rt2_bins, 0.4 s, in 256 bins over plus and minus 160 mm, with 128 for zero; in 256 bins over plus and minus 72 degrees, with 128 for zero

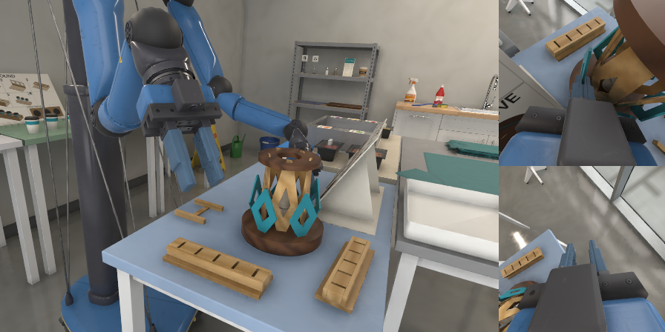R 458 -558 276, 49 -44 -75, -67 -74 0, 28. L 610 -125 96, 29 -75 -60, -93 -36 0, 3. Camera 580 -894 409, -17 94 -31, 98 20 7

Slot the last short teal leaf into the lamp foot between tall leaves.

0 128 128 128 128 128 128 178 128 128 121 128 128 128 255
